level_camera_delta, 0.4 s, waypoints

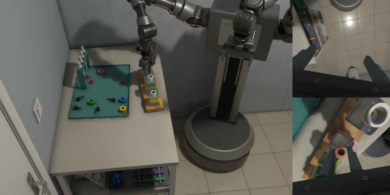R -32 1181 1391, 0 100 0, 56 0 83, 27. L 385 891 1114, 0 100 0, 94 0 -35, 110. Base. Camera 1289, -3 71 71, 100 4 0

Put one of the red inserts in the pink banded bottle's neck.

R501497500500500500473 L501500500500500500500 B500500500
